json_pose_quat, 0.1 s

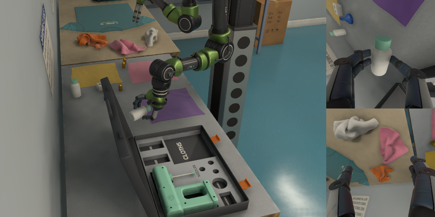R 278 -549 243, 18 -29 -94, 36 91 -21, 126, tips 0 -75 146, 12 74 147, -12 74 147. L 405 310 97, 48 -45 -76, -40 66 -64, 37, tips 0 27 145, 12 -27 146, -12 -27 146. Base. Camera 563 1454 884, -18 -81 -56, -98 22 0
{"right": {"position": [0.278, -0.549, 0.243], "rotation": [0.115, 0.169, 0.971, -0.127], "gripper": 0.126, "thumb": [0.000, -0.075, 0.146], "index": [0.012, 0.074, 0.147], "middle": [-0.012, 0.074, 0.147]}, "left": {"position": [0.405, 0.310, 0.097], "rotation": [0.170, -0.280, 0.894, -0.305], "gripper": 0.037, "thumb": [0.000, 0.027, 0.145], "index": [0.012, -0.027, 0.146], "middle": [-0.012, -0.027, 0.146]}, "base": [0.000, 0.000, 0.000]}

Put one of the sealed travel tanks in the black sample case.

{"left": {"position": [0.392, 0.346, 0.101], "rotation": [0.165, -0.217, 0.935, -0.229], "gripper": 0.023, "thumb": [0.000, 0.006, 0.138], "index": [0.012, -0.009, 0.141], "middle": [-0.012, -0.010, 0.141]}}
